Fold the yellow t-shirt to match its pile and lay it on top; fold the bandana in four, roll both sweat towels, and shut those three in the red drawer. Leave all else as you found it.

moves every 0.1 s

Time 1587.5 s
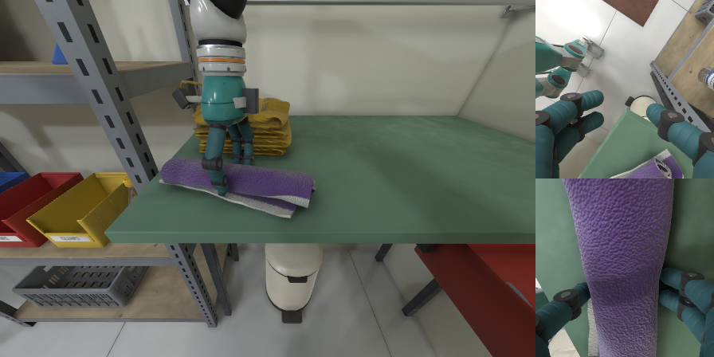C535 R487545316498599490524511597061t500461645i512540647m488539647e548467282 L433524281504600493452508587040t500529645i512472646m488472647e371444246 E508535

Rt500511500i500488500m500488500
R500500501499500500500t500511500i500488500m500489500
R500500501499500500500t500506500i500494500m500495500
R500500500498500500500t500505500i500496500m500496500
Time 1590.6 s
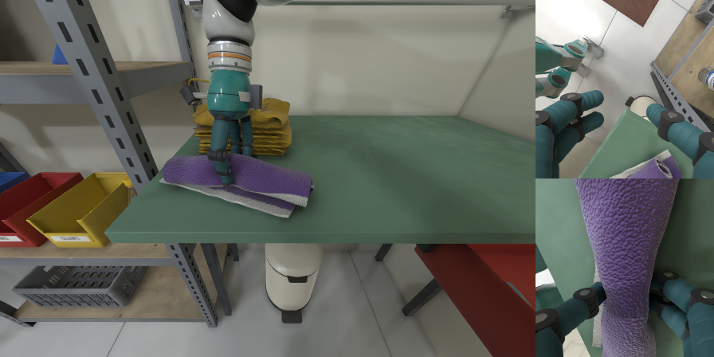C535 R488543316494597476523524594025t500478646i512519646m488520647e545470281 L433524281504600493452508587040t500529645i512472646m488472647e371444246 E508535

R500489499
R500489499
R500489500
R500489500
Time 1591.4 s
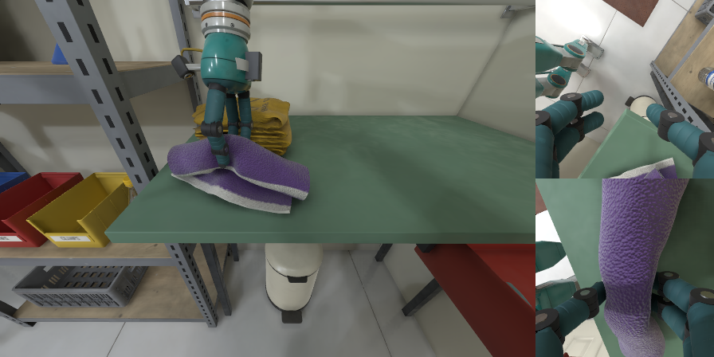C535 R488534315494597476523524594025t500478646i512519646m488520647e547465282 L433524281504600493452508587040t500529645i512472646m488472647e371444246 E508535

R501489499
R501490498
R501490498
R502490497
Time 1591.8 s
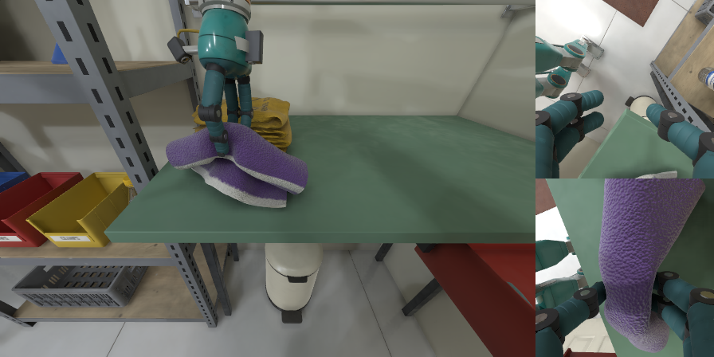C535 R488529315494597476523524594025t500478646i512519646m488520647e549461282 L433523281504600493452508587040t500529645i512472646m488472647e371444246 E508535

R502490497
R502490497
R502490496
R502490496
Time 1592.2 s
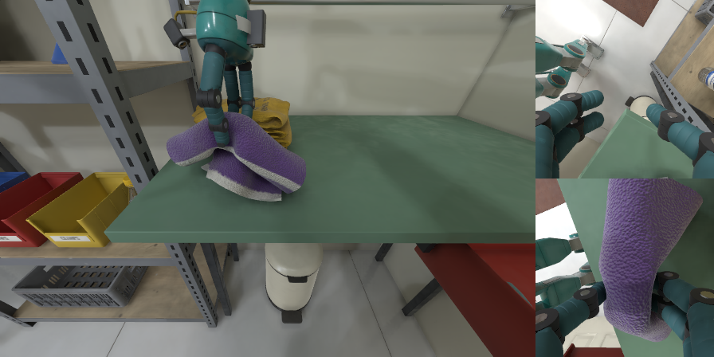C535 R489524313494597476523524594025t500478646i512519646m488520647e551459282 L433523281504600493452508587040t500529645i512472646m488472647e371444246 E508535

R502491496
R503492495
R504492495
R504491495
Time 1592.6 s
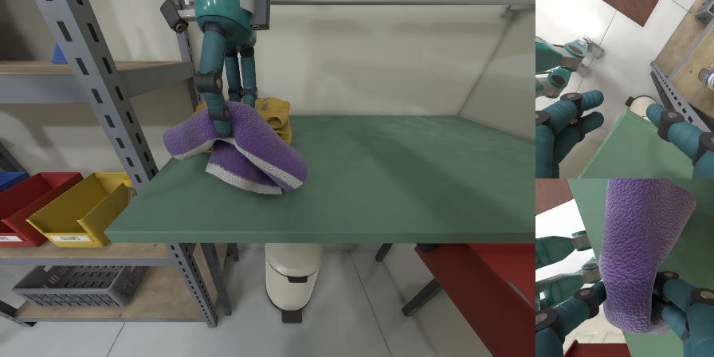C535 R490521311494597476523524594025t500478646i512519646m488520647e554456282 L433523281504600493452508587040t500529645i512472646m488472647e371444246 E508535

R503492494
R504492494
R504492494
hold
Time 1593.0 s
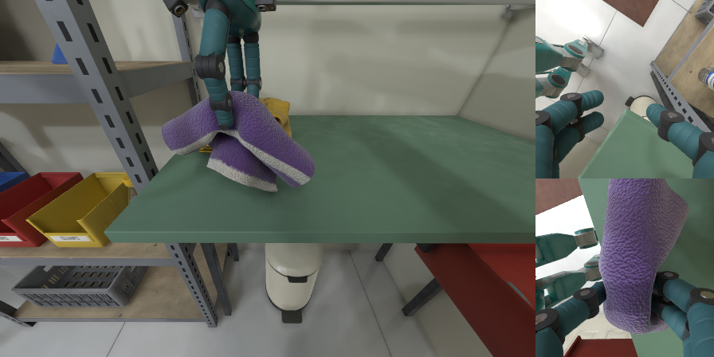C535 R492517309494597476523524594025t500478646i512519646m488520647e557454282 L433523281504600493452508587040t500529645i512472646m488472647e371444246 E508535

hold
hold
R500500500
hold
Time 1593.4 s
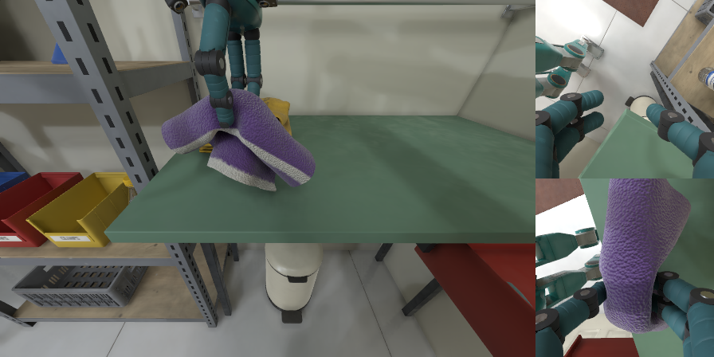C535 R492517308494597476523525594025t500478646i512519646m488520647e558453282 L433523281504600493452508587040t500529645i512472646m488472647e371444246 E508535

hold
hold
hold
hold
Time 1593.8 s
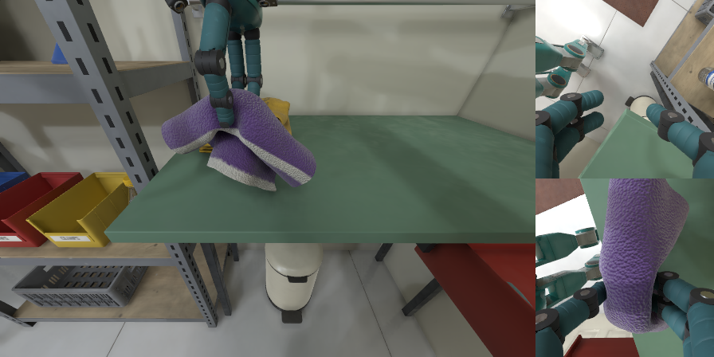C535 R492517308494597476523525594025t500478646i512519646m488520647e558453282 L433523281504600493452508587040t500529645i512472646m488472647e371444246 E508535

hold
hold
hold
hold
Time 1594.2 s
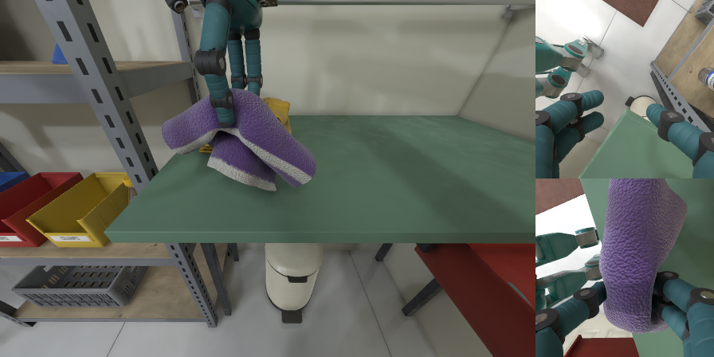C535 R492517308494597476523525594025t500478646i512519646m488520647e558453282 L433523281504600493452508587040t500529645i512472646m488472647e371444247 E508535

hold
hold
hold
hold
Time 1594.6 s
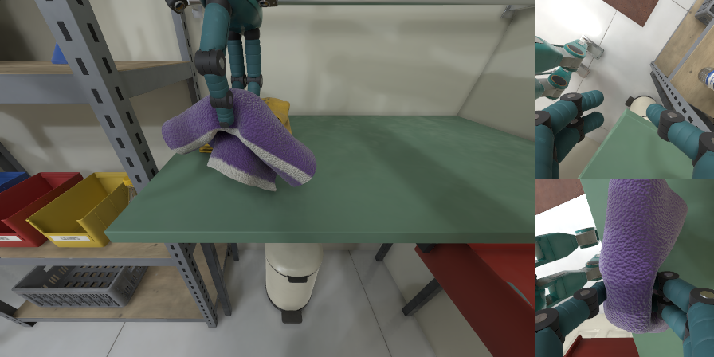C535 R492517308494597476523525594025t500478646i512519646m488520647e558453282 L433523281504600493452508587040t500529645i512472646m488472647e371444246 E508535

hold
B500499495
B500497484
B501495468
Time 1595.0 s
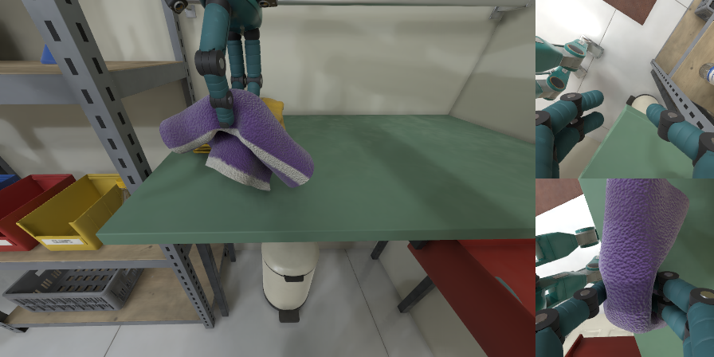C535 R492517308494597476523525594025t500478646i512519646m488520647e557453282 L433523281504600493452508587040t500529645i512472646m488472647e370444245 E508535

B501493454
B501491442
B500490435
B500489431
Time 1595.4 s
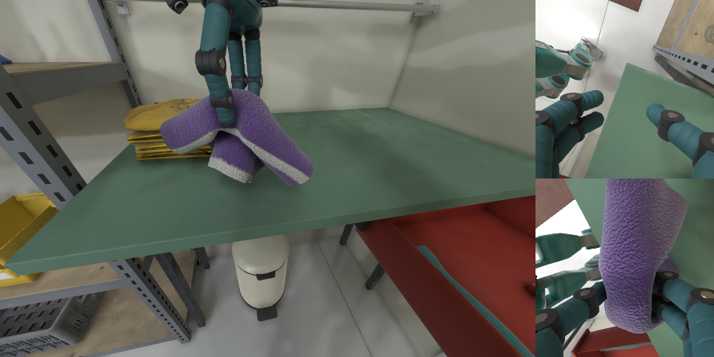C536 R492517308494597476523525594025t500478646i512519646m488520647e555453283 L433523281504600493452509587040t500529645i512472646m488472647e369444243 E508535

B501489432
B501490437
B501491445
B500493456
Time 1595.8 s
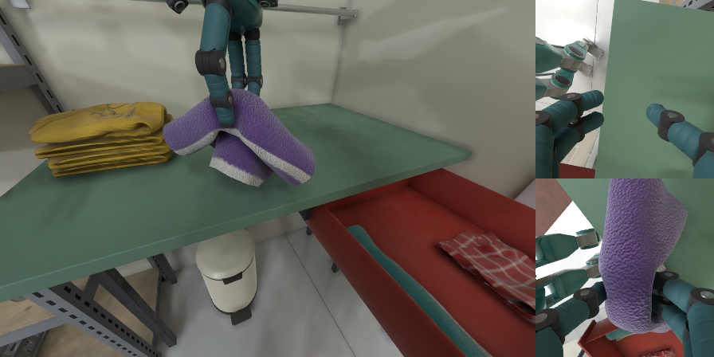C536 R492517308494597476523525594025t500478646i512519646m488520647e556453282 L433523281504600492452509587040t500529645i512472646m488472647e369444244 E508535

B500496470
L499500500500500500500 B500498486
L499501500
hold
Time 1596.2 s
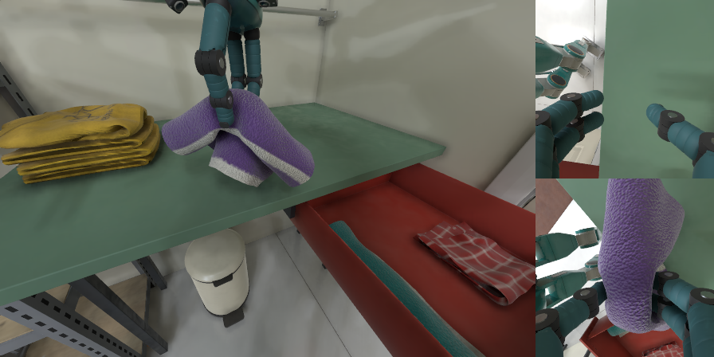C536 R492517308494597476523525594025t500478646i512519646m488520647e558453282 L433523281504600492452509587040t500529645i512472646m488472647e371444247 E508535

hold
hold
hold
hold
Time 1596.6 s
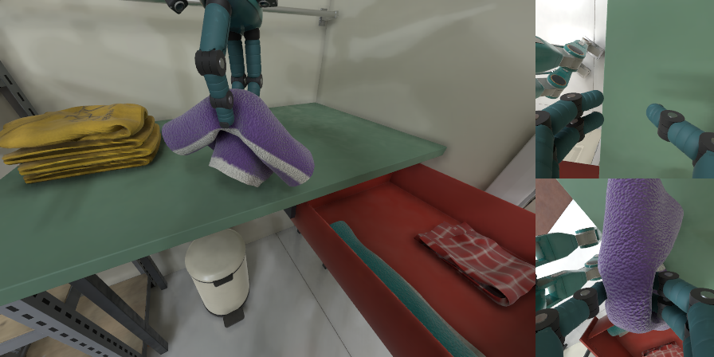C535 R492517308494597476523525594025t500478646i512519646m488520647e558453282 L433524281504600492452509587040t500529645i512472646m488472647e371444247 E508535

hold
hold
E490507
E474516
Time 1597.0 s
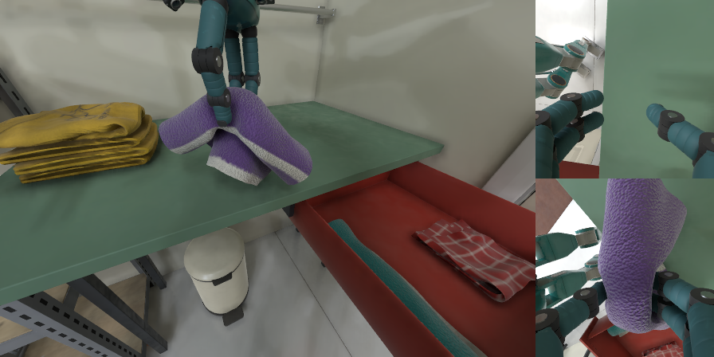C536 R490516308494597476521525595025t500478646i512519646m488520647e556453283 L432523280504600493450509586040t500529645i512472646m488472647e370443244 E507536

E465522
E471518
hold
hold
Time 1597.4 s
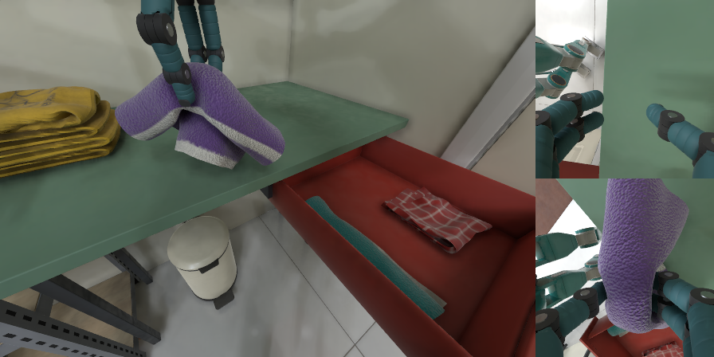C540 R481515307497597476510525596025t500478646i512519646m488520647e550452289 L427522272505600493441509580040t500529645i512472646m488472647e369442229 E500540

hold
hold
hold
hold
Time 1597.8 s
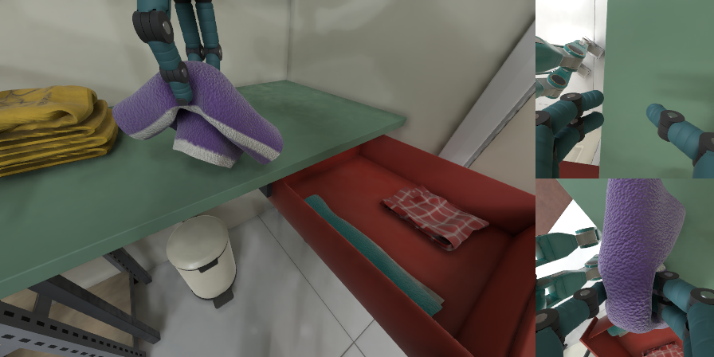C541 R481515307497597476510525596025t500478646i512519646m488520647e550452289 L426522271505600493440509580040t500529645i512472646m488472647e369442229 E500540

hold
hold
hold
R505500502500495500500
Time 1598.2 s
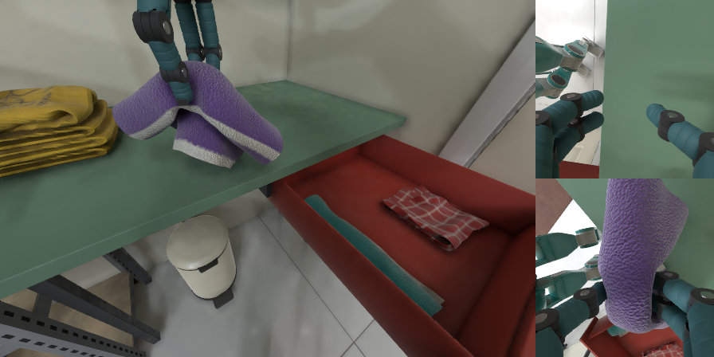C541 R481515307498597476509525597025t500478646i512519646m488520647e550452289 L426522271505600493440509580040t500529645i512472646m488472647e369442229 E500540

R511499503500491500500
R513499504500489500500
R513499503500489500500
R513499503500489500500
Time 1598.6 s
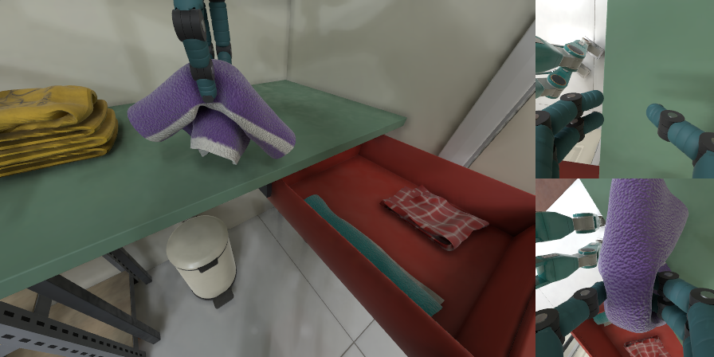C541 R487514308501597476493524597025t500478646i512519646m488520647e552452290 L426522271505600493440509580040t500529645i512472646m488472647e369442229 E500540

R514499504500489500500
R514499503500489500500
R514499503500489500500
R514500503500489499500
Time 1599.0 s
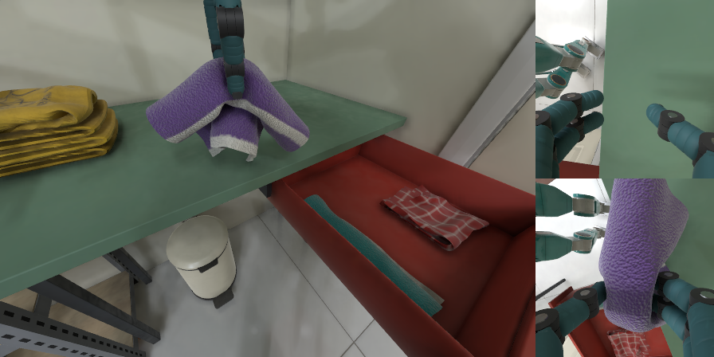C541 R493514310505597477477524594025t500478646i512519646m488520647e556452290 L426522271505600493440509580040t500529645i512472646m488472647e369442229 E500540

R515500502500489499500
R515499502500489500500
R515499503500489500500
R515500503500489500500
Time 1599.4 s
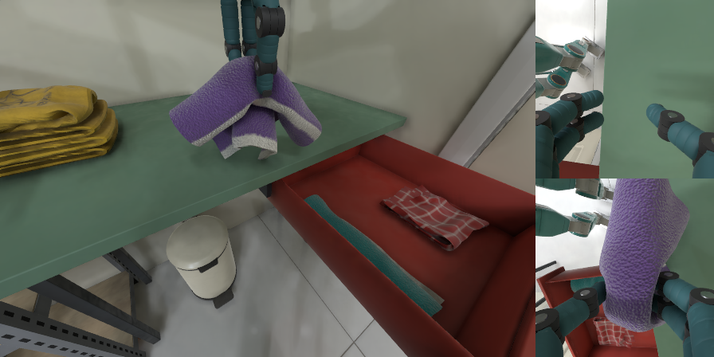C541 R500514311510597478461524589025t500478646i512519646m488520647e560452290 L426522271505600493440509580040t500529645i512472646m488472647e369442229 E500540

R516500502500489500500e510496499
R516499502500489500500e510495499
R516499502500489500500
R516501502499489499500
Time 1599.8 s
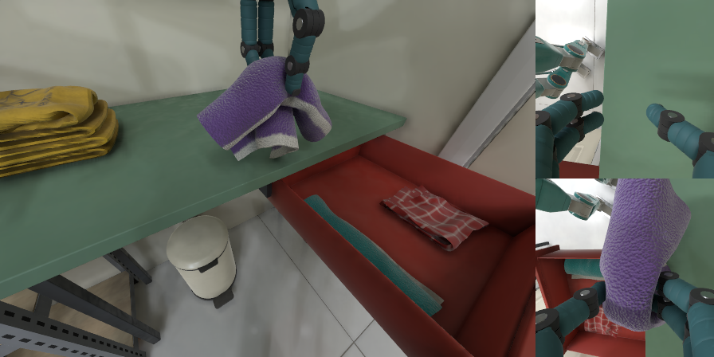C541 R507514312513597480447524581025t500478646i512519646m488520647e565451290 L426522271505600493440509580040t500529645i512472646m488472647e369442229 E500540

R515500502499489499500
R514500502500489500500
R515500502500489500500
R515500501500489500500
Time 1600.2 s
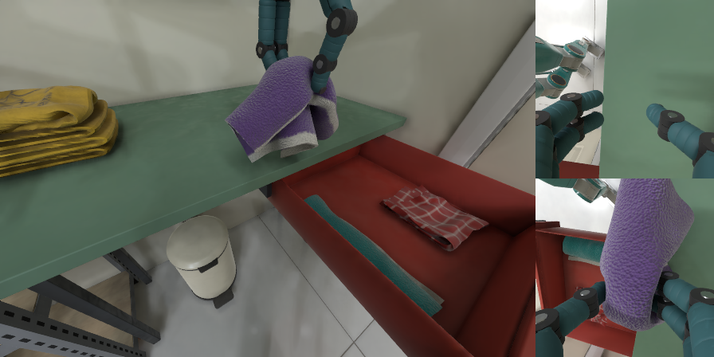C541 R514514313517597482434524571025t500478646i512519646m488520647e569451290 L426522271505600493440509580040t500529645i512472646m488472647e369442229 E500540

R516500501500489499500
R516500501500489499500
R516500500499489500500
R517500501499489500500
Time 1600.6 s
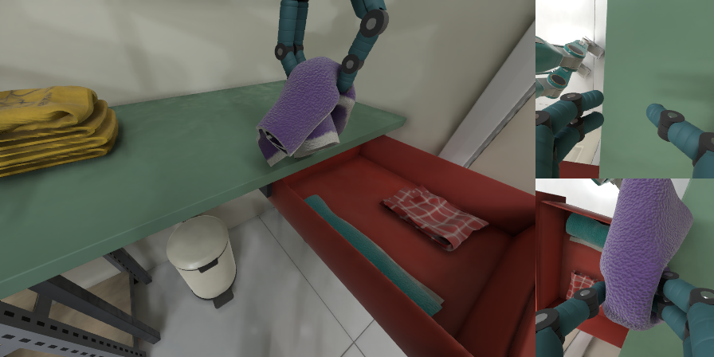C541 R521514313520597485423525559025t500478646i512519646m488520647e575450289 L426522271505600493440509580040t500529645i512472646m488472647e369442229 E500540

R517500501500489500500
R517501500500489500500
R516501500500489499500e512496497
R509500500
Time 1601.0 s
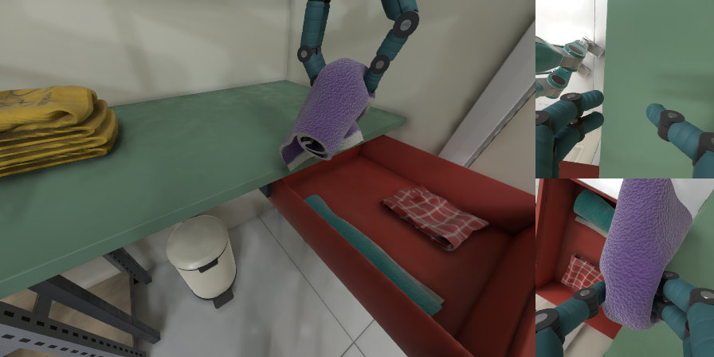C541 R528515314523597489415525546025t500478646i512519646m488520647e581449288 L426522271505600493440509580040t500529645i512472646m488472647e369442229 E500540

R503499500500498500500
hold
hold
hold
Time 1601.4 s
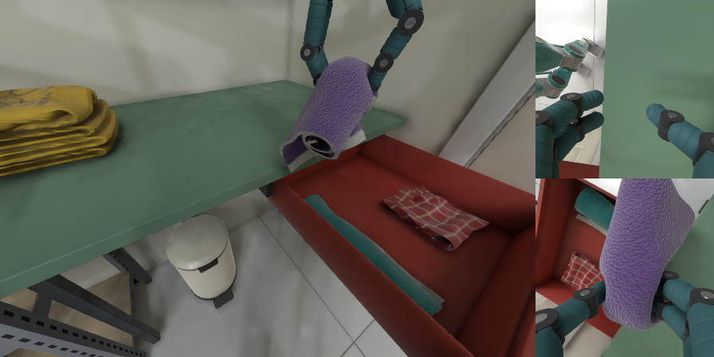C541 R528514314522597489414525545025t500478646i512519646m488520647e582449288 L426522271505600493440509580040t500529645i512472646m488472647e369442229 E500540

hold
hold
hold
hold
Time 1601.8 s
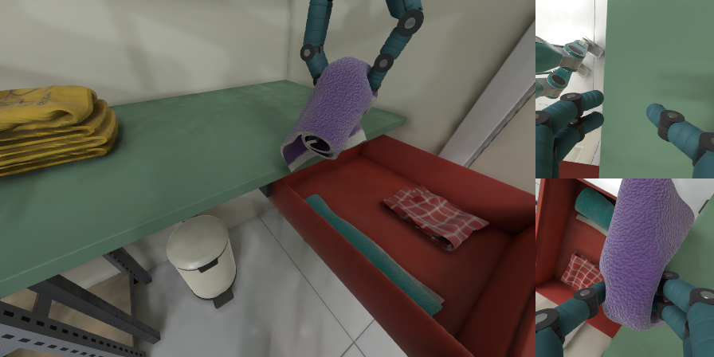C541 R528514314522597489415525545025t500478646i512519646m488520647e582449288 L426522271505600493440509580040t500529645i512472646m488472647e369442229 E500540

R507500500500495500500
R514501500500491500500
R517501499500489500500
R516501499499489500500
